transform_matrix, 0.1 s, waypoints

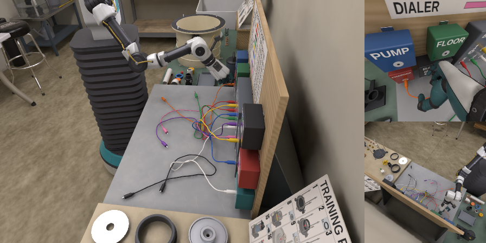R 596 -386 910, 27 44 -86, 63 -75 -19, 37, tips 15 11 112, 15 83 114, 7 43 74, -10 41 66, -21 39 60. Base. Camera 306 -1494 1583, 4 77 -64, 99 -10 -5
matrix: 0.727 0.631 0.269 0.596 0.490 -0.752 0.440 -0.386 0.481 -0.189 -0.856 0.910; gripper: 0.037; thumb: 0.015 0.011 0.112; index: 0.015 0.083 0.114; middle: 0.007 0.043 0.074; ring: -0.010 0.041 0.066; little: -0.021 0.039 0.060
base: 0.000 0.000 0.000

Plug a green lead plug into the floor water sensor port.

matrix: 0.544 0.824 0.158 0.558 0.685 -0.545 0.484 -0.391 0.485 -0.155 -0.861 0.908; gripper: 0.036; thumb: 0.015 0.010 0.112; ring: -0.010 0.041 0.065; little: -0.021 0.039 0.059
